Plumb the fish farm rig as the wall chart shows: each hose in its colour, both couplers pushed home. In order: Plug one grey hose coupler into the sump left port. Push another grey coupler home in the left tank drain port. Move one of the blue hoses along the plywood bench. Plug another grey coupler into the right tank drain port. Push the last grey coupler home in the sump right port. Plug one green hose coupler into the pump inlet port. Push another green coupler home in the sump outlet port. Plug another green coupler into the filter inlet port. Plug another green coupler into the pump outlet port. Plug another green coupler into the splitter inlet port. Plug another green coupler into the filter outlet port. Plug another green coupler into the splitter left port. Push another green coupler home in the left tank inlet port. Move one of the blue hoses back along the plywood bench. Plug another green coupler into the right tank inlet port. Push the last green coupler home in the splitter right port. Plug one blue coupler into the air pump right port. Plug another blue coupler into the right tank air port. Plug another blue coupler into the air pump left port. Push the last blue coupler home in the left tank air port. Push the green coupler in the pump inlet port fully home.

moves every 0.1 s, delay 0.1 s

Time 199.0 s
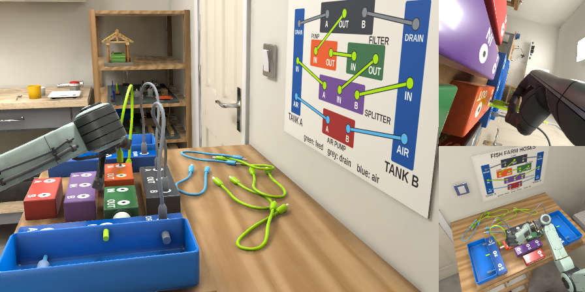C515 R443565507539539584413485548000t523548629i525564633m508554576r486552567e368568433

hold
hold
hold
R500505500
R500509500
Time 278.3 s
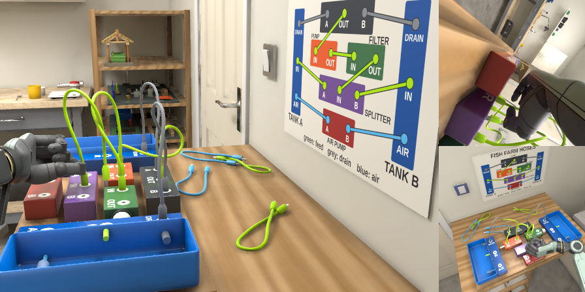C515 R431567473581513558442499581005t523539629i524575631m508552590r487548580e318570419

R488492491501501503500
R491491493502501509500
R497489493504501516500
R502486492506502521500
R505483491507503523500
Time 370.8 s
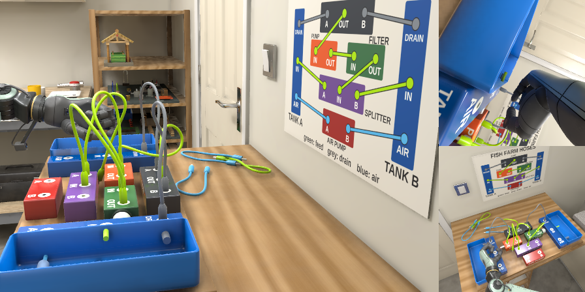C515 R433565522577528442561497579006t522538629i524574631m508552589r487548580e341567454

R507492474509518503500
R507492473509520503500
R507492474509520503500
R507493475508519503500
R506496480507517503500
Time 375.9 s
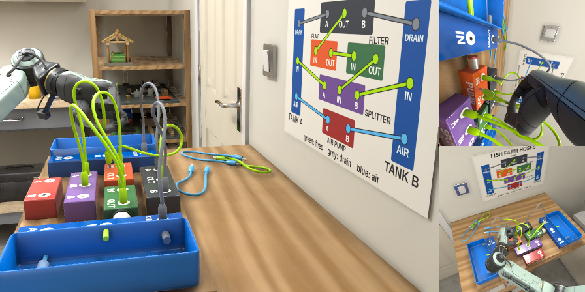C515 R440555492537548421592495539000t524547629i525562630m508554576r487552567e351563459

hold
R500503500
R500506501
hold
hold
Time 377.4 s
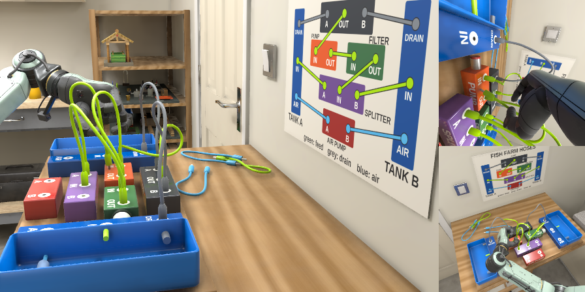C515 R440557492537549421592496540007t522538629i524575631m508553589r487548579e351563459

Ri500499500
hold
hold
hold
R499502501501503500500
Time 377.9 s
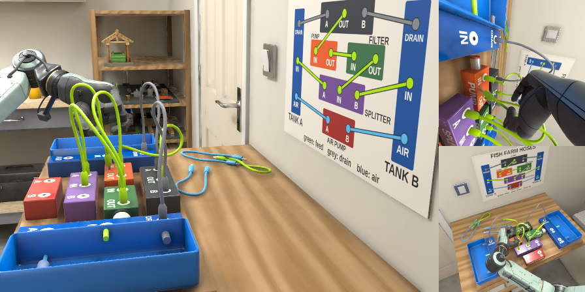C515 R440556492537549421592496540006t522539629i524575631m508553589r487548580e351563459

R499504502502505500500
R500505503503506500500
R500505502503507501500
R500505502503507501500
R499505502503506501500
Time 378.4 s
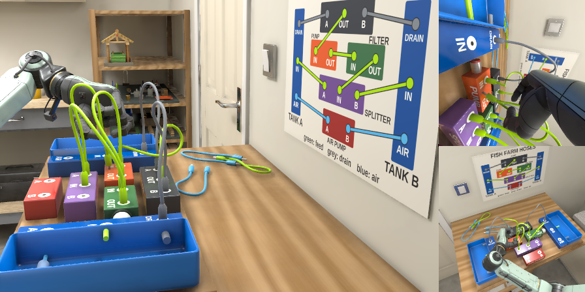C515 R440559493528552419595495529006t522539629i524574631m508553589r487548580e353561463

R499505502503506501500
R500505503503507500500
R500505502503507500500
R500505501503506501500
R500505499503505501500
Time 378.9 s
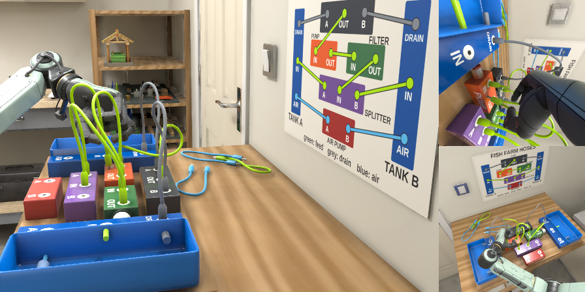C515 R439562494518556419598494518006t522539629i524574631m508553589r487548580e356559466

R500505496502503500500
R501506493
R501506492
R501503495
R500501498
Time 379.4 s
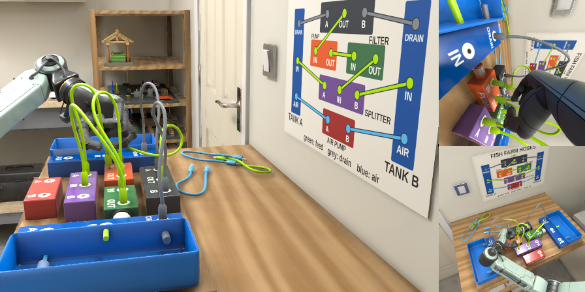C515 R439565492514559420599494513006t522539629i524574631m508553589r487548580e356560465

R500500500
hold
Ri500498500
Rt500504500i500495500
Ri501495500
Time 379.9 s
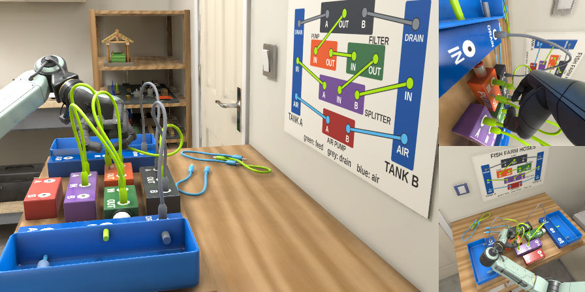C515 R439565492514559420599494513004t522540629i524572631m508553589r487548580e356560464

Ri501495500
Rt500503500i501495500
Rt500503500i500495500
Rt500503500i500495500
Rt500504500i500495499
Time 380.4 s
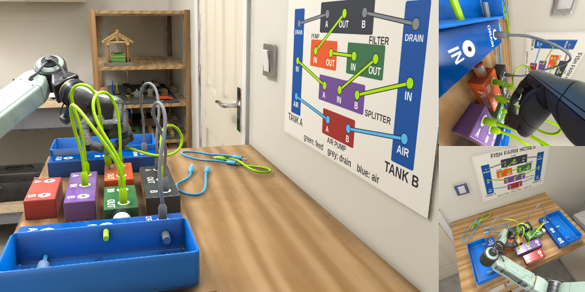C515 R439565492514559420599494513000t522544629i525566631m508553589r487548580e356560464

Rt500505499i501494498
Rt500501499i500498499
Rt501510494i502489494m500500499r500500498
Rt503519488i504481487m500500496r500500496
Rt504526483i505476482
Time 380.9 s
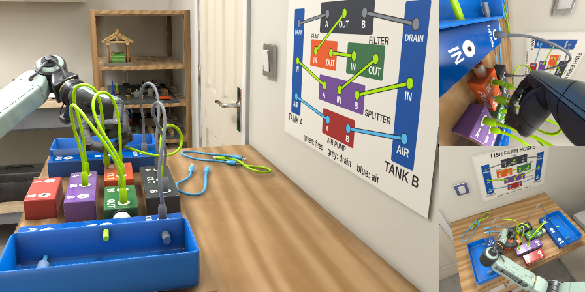C515 R439565492514559420599494513000t522545629i525563631m508553587r487548578e356560464

Rm500500496r500500496
Rm500500496r500500497
Ri505478483m500500496r500500497
Rm500500496r500501497
R499499501m500500496r500501497
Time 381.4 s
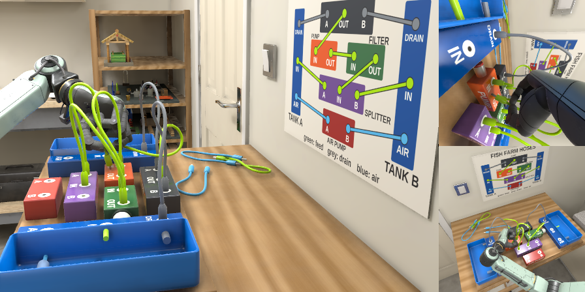C515 R439565492514559420599494513000t521546628i525562631m508553581r487549572e356560464

R499494504498498500500r500501497
R498489509495494499500m500501497r500501497
R493489525490489498500
R489492540486485498500m500501498r500501498
R487495549484483498500r500502499
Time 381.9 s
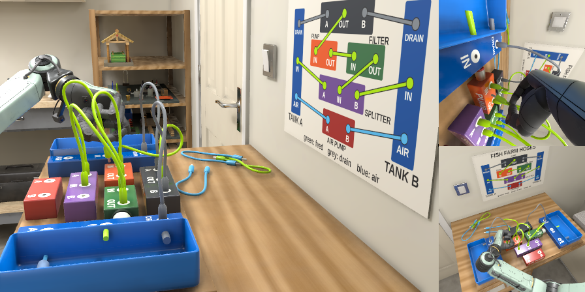C515 R437560502528547416596495529000t521546628i525562631m508554576r487550568e353559468

R488498550484482498500
R489499547485483498500
R490500541486484498500
R493503526489488498500
R497505511494492499500
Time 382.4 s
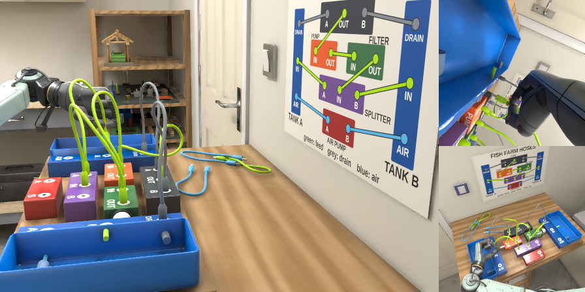C515 R432559526554521419583504556000t521546628i525562631m508554576r487552568e348556476

R500503502497496500500
R500501499
hold
hold
R500501500501500501500
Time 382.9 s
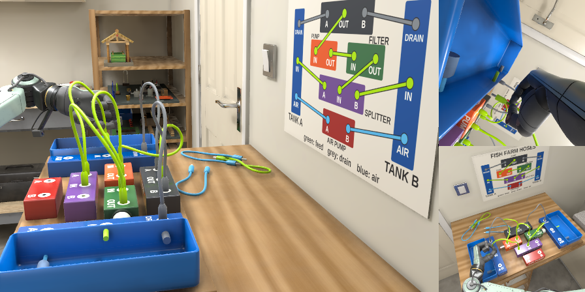C515 R432560526557519420581505559000t521546628i525562631m508554576r487552568e347557474

R501502499502499503500
R501503499502499504500
R500503499502500504500
R500503499502500504500
R500503500502499504500
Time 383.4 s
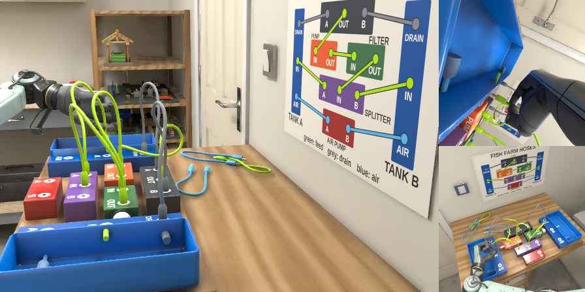C515 R432562526556526421580508560000t521546628i525563631m508554576r487552568e348557474

hold
R501500499500500501500
hold
hold
hold
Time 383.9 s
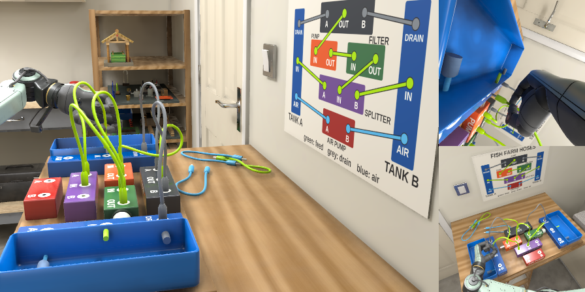C515 R433562526556528422579510560000t521546628i525563631m508554576r487552568e348557474

R499502500
R499505500501500500500
R499506500
R500507500
R500509500
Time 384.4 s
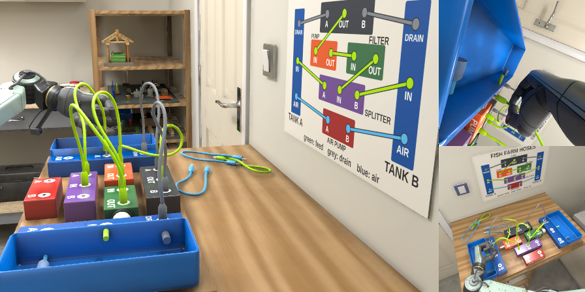C515 R432565526556529422579509560000t521546628i525563631m508554576r487552568e348558473

R500510500
R500511500
R501512500
R501514499
R500515499
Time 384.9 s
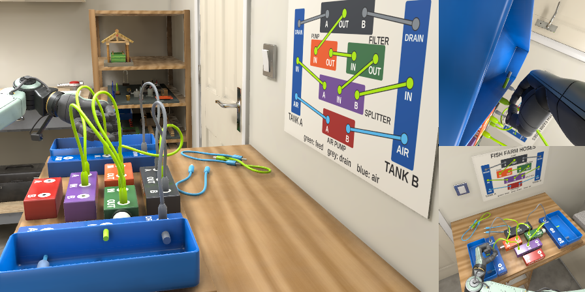C515 R432569526556529422579509560000t521546628i525563631m508554576r487552568e347558472

hold
R500509500
R500503500
R500497500
R500498500
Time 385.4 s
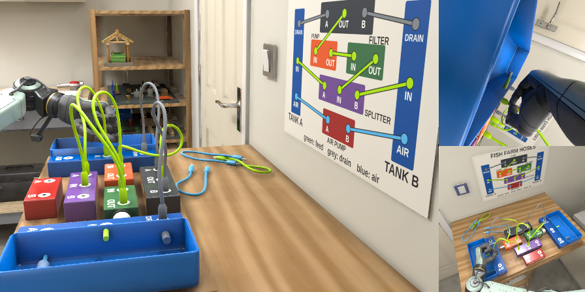C515 R432568526556529422579509560000t521546628i525563631m508554576r487552568e347558472

hold
hold
R500500500500500500500
hold
hold
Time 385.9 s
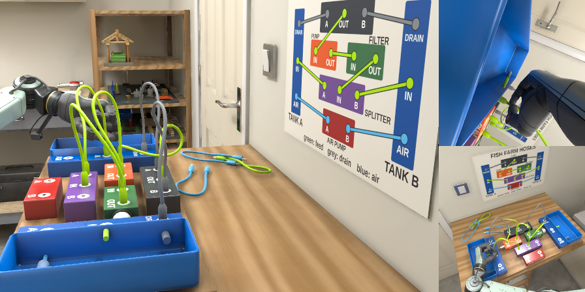C515 R432567526556529422579509560000t521546628i525563631m508554576r487552568e347558472

hold
R500500500
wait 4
Rt505521487i505481486m500500501r500499501
R500501500t503510494i502493493m500499506r500498505
R499502501t501497499i499507498m500498511r500497509
Rt501493501i498511500m500499507r500500508
R500501500t502491501i499510500r500499507
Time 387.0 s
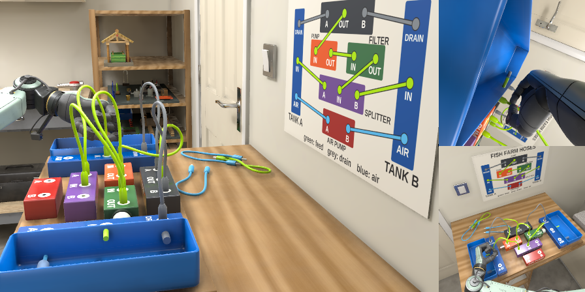C515 R432568526556529422579509560000t521545627i525567630m508552584r487549575e347558472

Rt501494501i499506501m500500503
Rt500498500i500501500m500500503
Rm500500504
Rt500501500
hold
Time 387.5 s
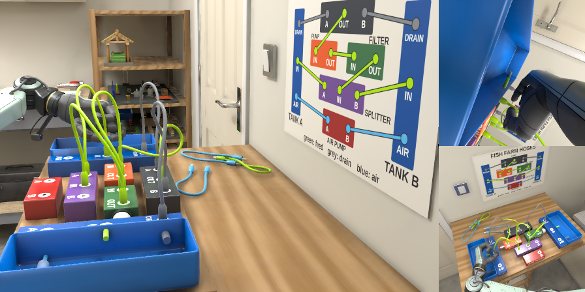C515 R432568526556529422579509560006t522538628i524575630m508552589r487548580e347558472

R498499502
R496498505
R494497509
R491495512
R491493514503501500500
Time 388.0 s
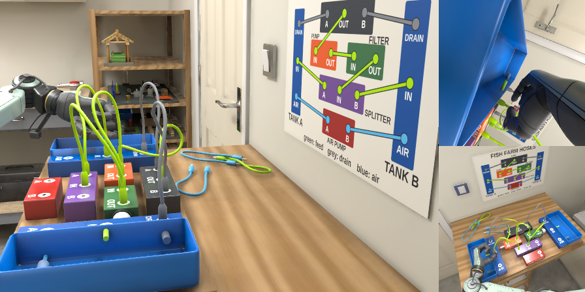C515 R430567529556529422579509560006t522539629i524575630m508552589r487549580e347557474

R494492514509502500500
R503493518516502500500
R512497524521502500500
R520499530524503500500
R524501533526503500500
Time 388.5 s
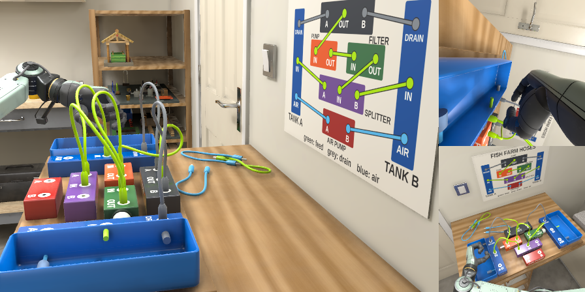C515 R433565542552552433582490556006t522539629i524575630m508552589r487549580e350551483

R525501535526502500500
R525501533526501501500
R525500532526501502500
R524499530526502503500
R523499528526502505500
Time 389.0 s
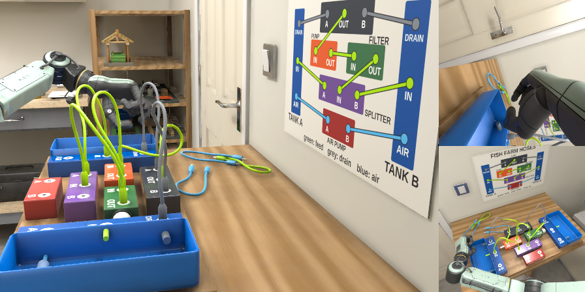C515 R446566562548580463585468541006t522539629i524575630m508552589r487549580e359542490

R523501525526502506500
R522503523525503507500
R523506520524504509500
R523511516524505510500
R523516513523506511500
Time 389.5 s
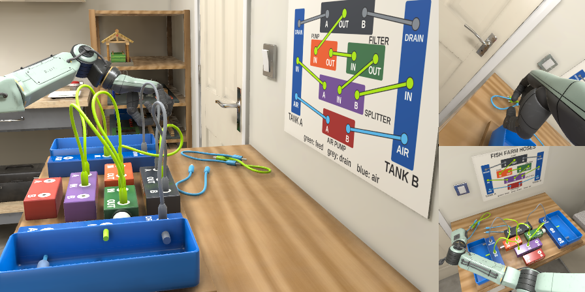C515 R458570576533595500593468518006t522539629i524575630m508552589r487549580e369535492

R523519509522507512500
R523520504521508513500
R521520500520509513500
R518520497518509512500
R514517497514507510500
